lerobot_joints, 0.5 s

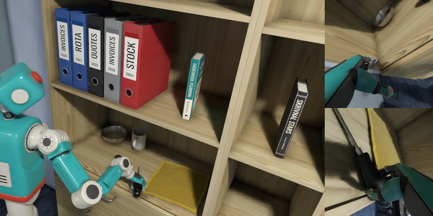R joints -27 39 32 108 14 -76 54, 196 -434 15, -7 -4 -100, 42 -91 0, 28, tips 11 11 82, 13 49 82, 2 49 82, -9 47 80, -19 45 72. L joints 18 -2 -54 128 -20 -115 43, 253 -28 96, 0 0 -100, -100 0 0, 63, tips 10 8 81, 14 -69 82, 3 -70 83, -8 -70 80, -19 -69 68. Torso joints 461. Camera -661 -599 849, 89 10 -44, 16 -98 11
{"right_j1.pos": -27.1, "right_j2.pos": 38.7, "right_j3.pos": 32.3, "right_j4.pos": 107.5, "right_j5.pos": 13.9, "right_j6.pos": -75.6, "right_j7.pos": 54.3, "right_grip.pos": 44, "right_thumb_x.pos": 11.0, "right_thumb_y.pos": 10.8, "right_thumb_z.pos": 82.1, "right_index_x.pos": 13.3, "right_index_y.pos": 49.2, "right_index_z.pos": 82.4, "right_middle_x.pos": 2.0, "right_middle_y.pos": 48.5, "right_middle_z.pos": 82.5, "right_ring_x.pos": -8.6, "right_ring_y.pos": 46.8, "right_ring_z.pos": 80.3, "right_little_x.pos": -18.7, "right_little_y.pos": 44.7, "right_little_z.pos": 72.0, "left_j1.pos": 18.3, "left_j2.pos": -2.1, "left_j3.pos": -54.4, "left_j4.pos": 128.0, "left_j5.pos": -20.3, "left_j6.pos": -115.4, "left_j7.pos": 43.1, "left_grip.pos": 100, "left_thumb_x.pos": 9.9, "left_thumb_y.pos": 7.6, "left_thumb_z.pos": 81.3, "left_index_x.pos": 13.9, "left_index_y.pos": -69.4, "left_index_z.pos": 82.1, "left_middle_x.pos": 2.7, "left_middle_y.pos": -69.7, "left_middle_z.pos": 82.7, "left_ring_x.pos": -8.3, "left_ring_y.pos": -70.3, "left_ring_z.pos": 80.2, "left_little_x.pos": -18.6, "left_little_y.pos": -68.6, "left_little_z.pos": 67.6, "t1.pos": 461.0}

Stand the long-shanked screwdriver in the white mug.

{"right_j1.pos": -27.6, "right_j2.pos": 38.5, "right_j3.pos": 32.7, "right_j4.pos": 108.2, "right_j5.pos": 14.0, "right_j6.pos": -76.0, "right_j7.pos": 54.3, "right_grip.pos": 22, "right_thumb_x.pos": 10.0, "right_thumb_y.pos": 34.8, "right_thumb_z.pos": 75.1, "right_index_x.pos": 13.2, "right_index_y.pos": 36.3, "right_index_z.pos": 79.4, "right_middle_x.pos": 2.5, "right_middle_y.pos": 41.1, "right_middle_z.pos": 80.4, "right_ring_x.pos": -8.0, "right_ring_y.pos": 43.9, "right_ring_z.pos": 79.5, "right_little_x.pos": -17.7, "right_little_y.pos": 43.4, "right_little_z.pos": 71.9, "left_j1.pos": 18.3, "left_j2.pos": -2.1, "left_j3.pos": -54.4, "left_j4.pos": 128.0, "left_j5.pos": -20.3, "left_j6.pos": -115.4, "left_j7.pos": 43.1, "left_grip.pos": 100, "left_thumb_x.pos": 9.9, "left_thumb_y.pos": 7.6, "left_thumb_z.pos": 81.3, "left_index_x.pos": 13.9, "left_index_y.pos": -69.4, "left_index_z.pos": 82.1, "left_middle_x.pos": 2.7, "left_middle_y.pos": -69.7, "left_middle_z.pos": 82.7, "left_ring_x.pos": -8.3, "left_ring_y.pos": -70.3, "left_ring_z.pos": 80.2, "left_little_x.pos": -18.6, "left_little_y.pos": -68.6, "left_little_z.pos": 67.6, "t1.pos": 461.0}
